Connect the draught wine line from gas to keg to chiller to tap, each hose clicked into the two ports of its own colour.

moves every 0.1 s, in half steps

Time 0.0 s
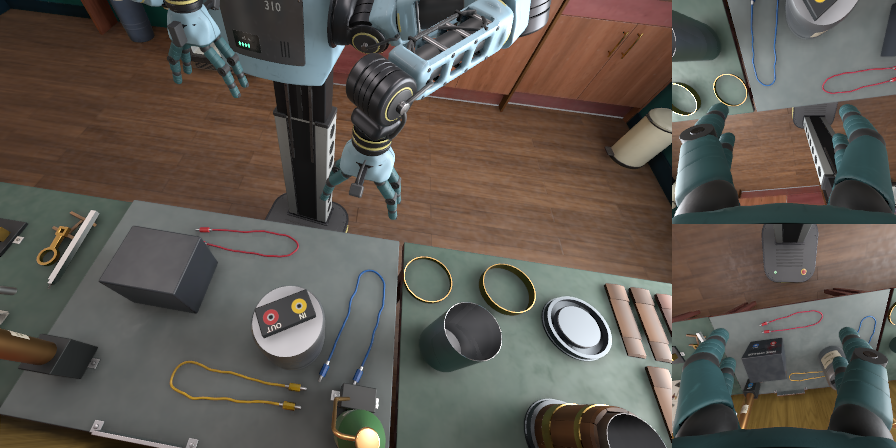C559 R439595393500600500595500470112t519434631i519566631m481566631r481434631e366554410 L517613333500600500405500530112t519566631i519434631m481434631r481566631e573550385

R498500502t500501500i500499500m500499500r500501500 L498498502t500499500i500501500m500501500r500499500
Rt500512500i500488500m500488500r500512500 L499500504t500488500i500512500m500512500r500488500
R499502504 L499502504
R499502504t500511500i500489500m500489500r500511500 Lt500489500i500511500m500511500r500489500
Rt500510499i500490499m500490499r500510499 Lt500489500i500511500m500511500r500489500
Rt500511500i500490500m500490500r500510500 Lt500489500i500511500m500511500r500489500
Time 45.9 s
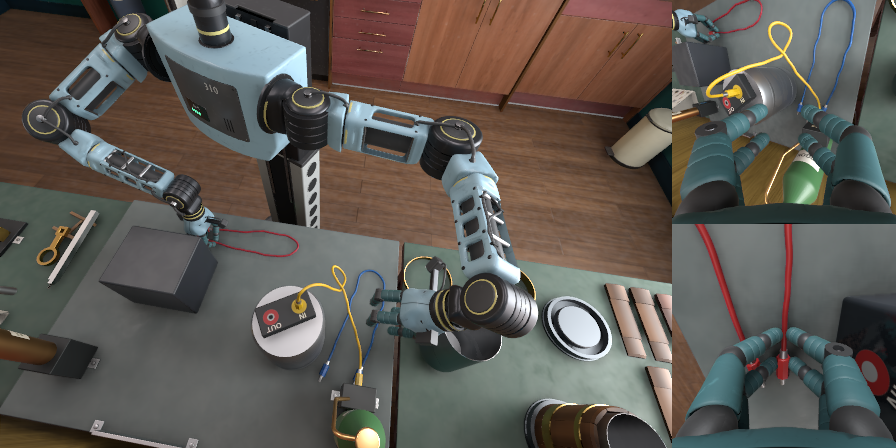C559 R410707360499600495479495402003t518491632i519510632m481512631r481486631e345624389 L529640285452586516585550482034t518525631i519475631m481475631r481525631e557599352

R498418502
R499426504
R501454504
hold
hold
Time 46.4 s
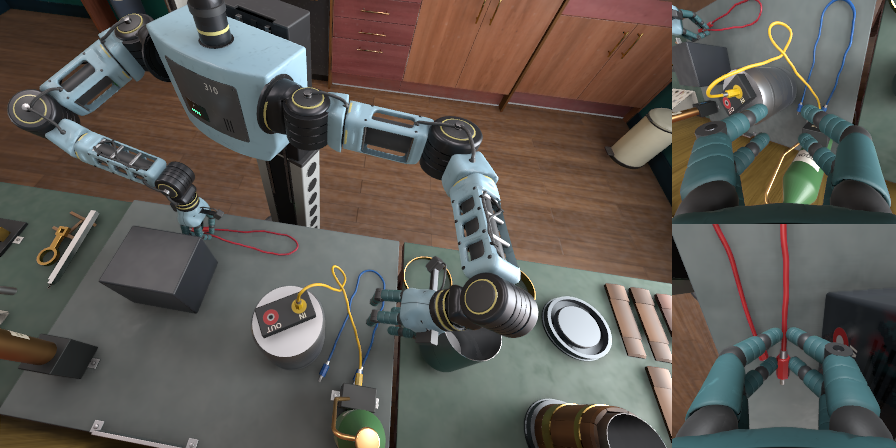C559 R410697361499600495479495402003t518491632i519510632m481512631r481486631e342619388 L529640285452586516585550482034t518525631i519475631m481475631r481525631e557599352

hold
R498500502
R498498502
R502472510496504491500
R505434519493508475500
R520406519491510463500
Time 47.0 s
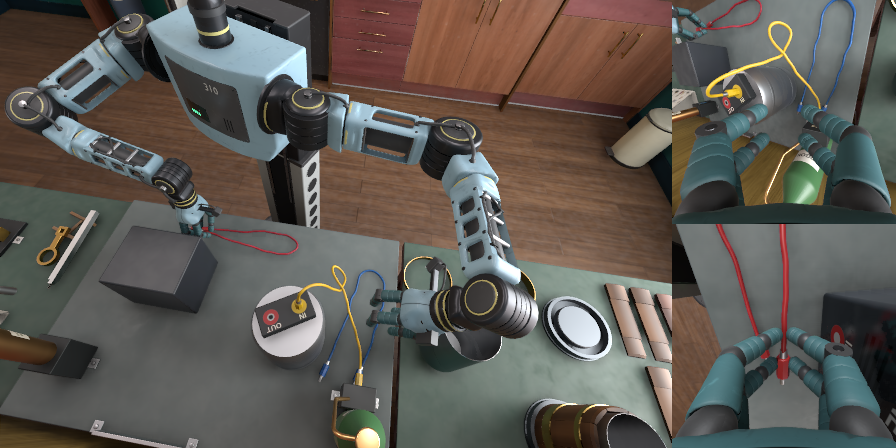C559 R411693361503600494477494403003t518491632i519510632m481512631r481486631e340617391 L529640284452586517585550482034t518525631i519475631m481475631r481525631e557599352

R540398507488512457500e459474544
R565406488486512456500e480486522
R582416471486514454500e498498502
R594428459486514454500
R599438454486512454500
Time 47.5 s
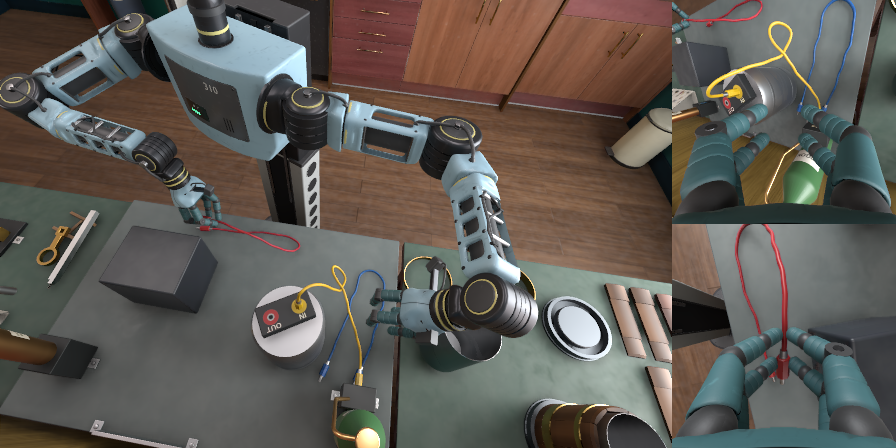C559 R424675358531594483467494406003t518491632i519510632m481512631r481486631e336615395 L529640285452586516585550482034t518525631i519475631m481475631r481525631e557599352

R601444451484512454500
R598446446482514455500
R597446440479514453500e533538478
R594446434477514453500e539538477
R588446425477514453500
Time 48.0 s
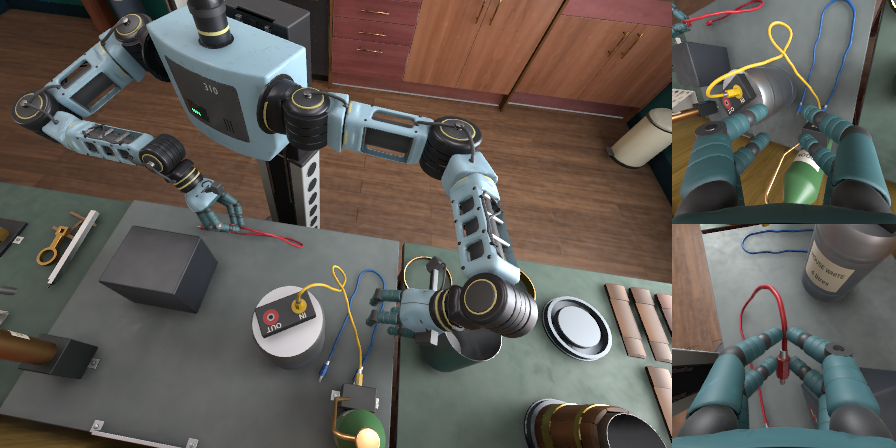C559 R444664346555577469457494410003t518491632i519510632m481512631r481486631e342622390 L529640285452586516585550482034t518525631i519475631m481475631r481525631e557599352

R581448420476514456500
R572448414476514456500
R565448409476514458500
R558448402474514458500
R551450397472514458500
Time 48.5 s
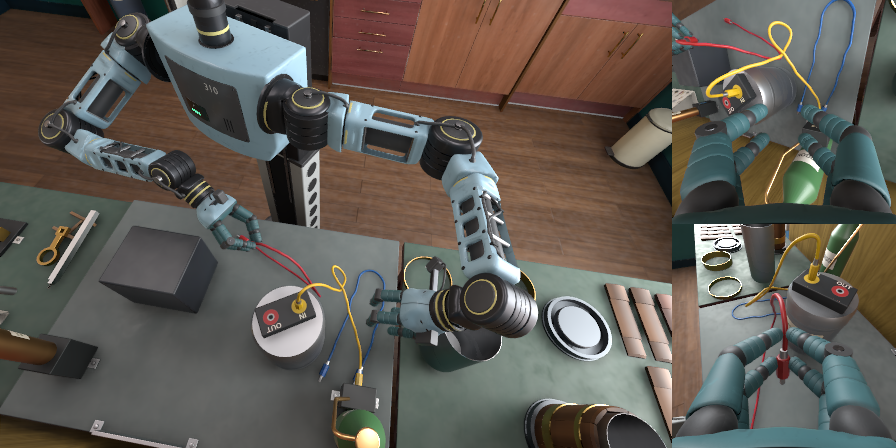C559 R459653328571553453447495415003t518491632i519510632m481512631r481486631e351631386 L529640285452586516585550482034t518525631i519475631m481475631r481525631e557599352

R544450393472514458500e559544487
R539452389470514459500e563542489
R535454388470514459500e571542487
R535456388468516459500e581542488
R534470392469516461500e592544490
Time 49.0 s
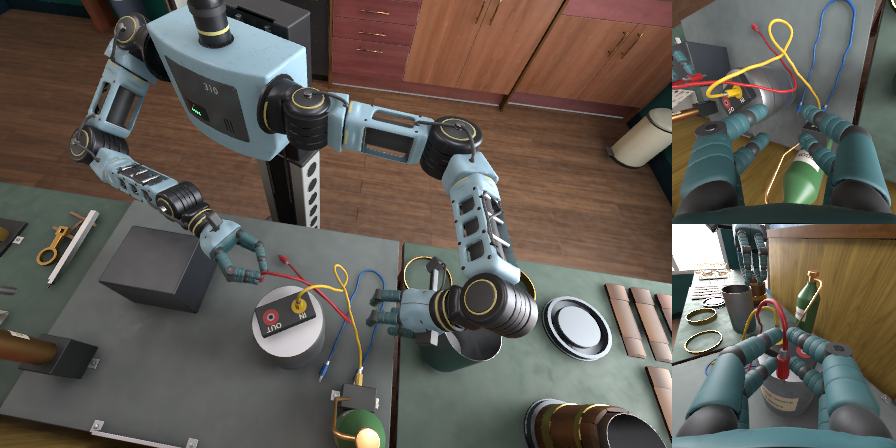C559 R468642305576521439438495421003t518491632i519510632m481512631r481486631e364638383 L529640285452586516585550482034t518525631i519475631m481475631r481525631e557599352

R531488401469516463500e601544496
R523502427474512470500e586538501
R513506459e558526504
hold
hold
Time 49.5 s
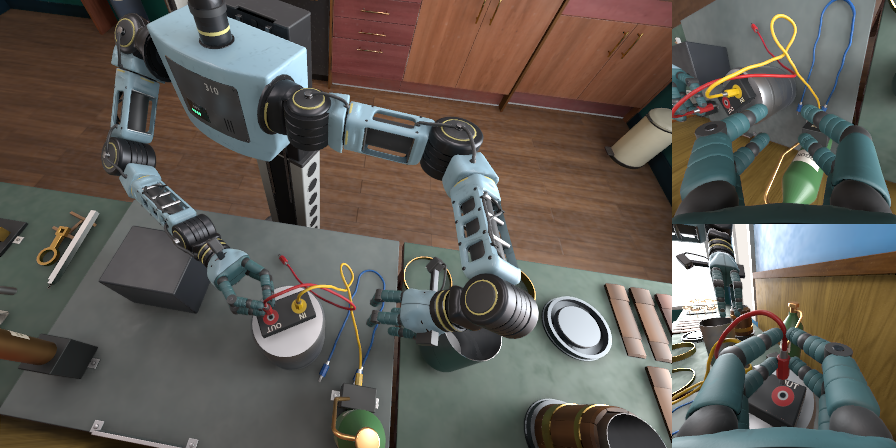C559 R472641290574498432432495426002t518492632i519510632m481512631r481486631e377644382 L529640284452586516585550482034t518525631i519475631m481475631r481525631e557599352

hold
hold
hold
R501512504t500528482
R499524504500502500500
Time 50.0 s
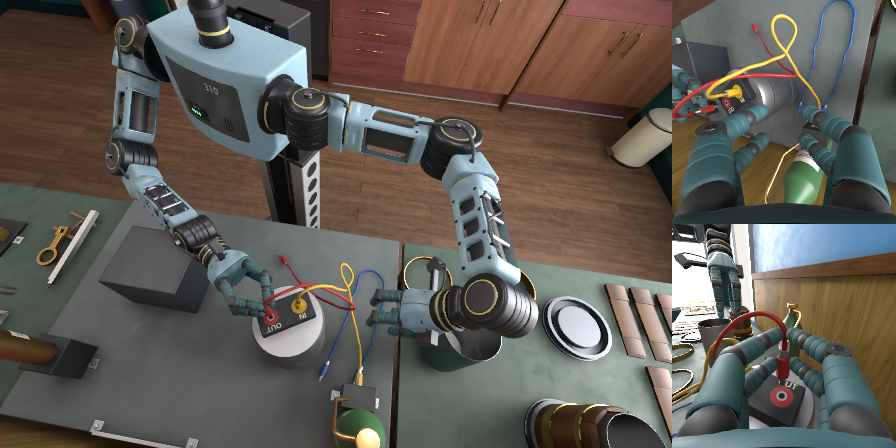C559 R472641290573497432432495427002t518492632i519510632m481512631r481486631e378644383 L529640285452586516585550482034t518525631i519475631m481475631r481525631e557599352

R499530504
R499528504
R499524504
R501522504
hold
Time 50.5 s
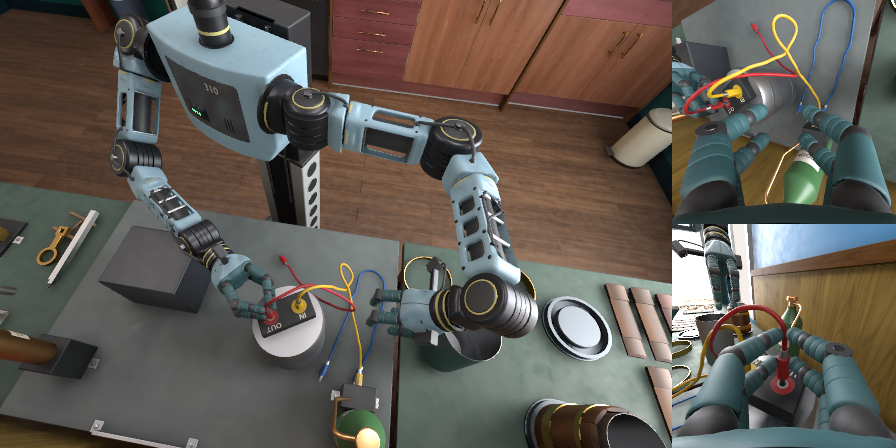C559 R472647290573497431431495427002t518492631i519510632m481512631r481486631e379646384 L529640285452586516585550482034t518525631i519475631m481475631r481525631e557599352

R498508502
hold
hold
hold
R500510502
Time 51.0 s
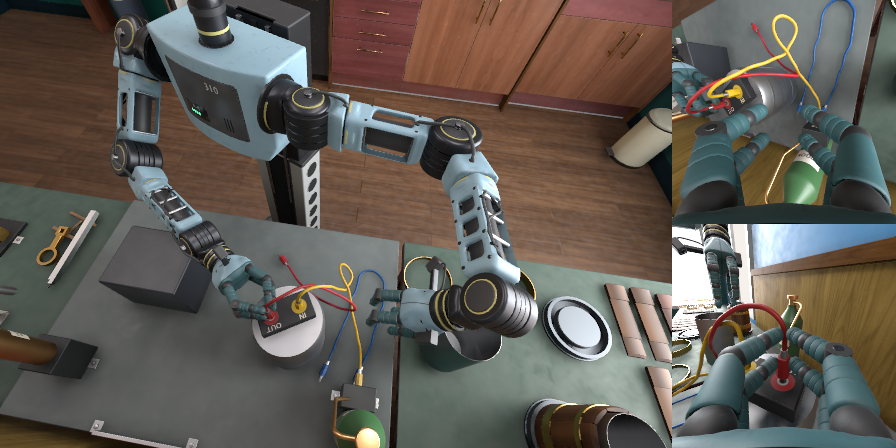C559 R472648290573497431431495427002t518492631i519510632m481512631r481487631e379647384 L529640285452586516585550482034t518525631i519475631m481475631r481525631e557599352

R500516502
R498522502
R498520502
R498524502
R500526502r500537475
